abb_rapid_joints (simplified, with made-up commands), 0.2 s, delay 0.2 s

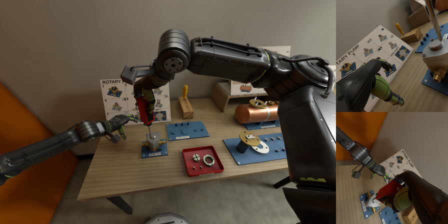R joints 111 27 -82 108 86 -73 48, 436 22 307, 1 2 -100, 78 62 2, 36, tips 20 23 124, 21 73 126, 3 73 126, -13 65 122, -28 85 110. L joints 68 55 -82 110 42 -35 40, 541 140 88, 29 -18 -94, -79 51 -34, 92, tips 15 7 124, 23 -100 126, 6 -100 125, -10 -40 66, -21 -39 60. Torso joints 359. Base. Head -8 40. Camera 106 -11 557, 76 -11 -65, -14 -99 0
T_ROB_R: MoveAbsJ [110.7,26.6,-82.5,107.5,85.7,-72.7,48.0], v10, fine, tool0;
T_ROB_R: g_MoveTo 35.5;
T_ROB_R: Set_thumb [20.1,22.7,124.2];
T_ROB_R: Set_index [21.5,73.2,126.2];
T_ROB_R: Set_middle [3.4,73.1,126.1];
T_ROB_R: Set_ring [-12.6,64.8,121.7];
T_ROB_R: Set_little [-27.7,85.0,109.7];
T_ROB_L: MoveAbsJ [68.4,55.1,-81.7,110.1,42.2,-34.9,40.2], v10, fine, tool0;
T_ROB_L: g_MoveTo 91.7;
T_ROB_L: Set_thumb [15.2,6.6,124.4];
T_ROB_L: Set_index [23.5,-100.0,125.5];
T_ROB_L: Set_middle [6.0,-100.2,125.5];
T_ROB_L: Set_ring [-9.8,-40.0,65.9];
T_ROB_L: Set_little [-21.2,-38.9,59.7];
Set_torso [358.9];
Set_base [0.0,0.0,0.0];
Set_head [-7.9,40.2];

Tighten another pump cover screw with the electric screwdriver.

T_ROB_R: MoveAbsJ [113.3,26.7,-84.1,112.2,83.1,-76.2,60.6], v100, fine, tool0;
T_ROB_R: g_MoveTo 20.2;
T_ROB_R: Set_thumb [21.0,58.7,109.2];
T_ROB_R: Set_index [20.6,48.8,118.9];
T_ROB_R: Set_middle [4.1,59.3,121.4];
T_ROB_R: Set_ring [-12.6,64.6,121.6];
T_ROB_L: MoveAbsJ [68.4,55.0,-81.7,110.0,42.2,-34.9,40.2], v10, fine, tool0;
T_ROB_L: Set_thumb [15.2,6.6,124.5];
T_ROB_L: Set_middle [6.0,-100.4,125.5];
T_ROB_L: Set_ring [-9.9,-40.0,65.7];
T_ROB_L: Set_little [-21.0,-38.8,59.7];
Set_base [0.1,-0.1,0.0];
